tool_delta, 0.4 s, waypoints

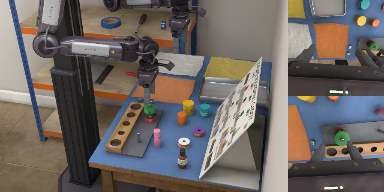R -14 863 1358, 0 100 0, -29 0 -96, 60. L 118 731 1530, 0 100 0, -37 0 -93, 110. Base. Camera 1755, -2 54 84, 100 4 0

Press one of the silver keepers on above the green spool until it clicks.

R479409503500500500497 L500500500 B500500500
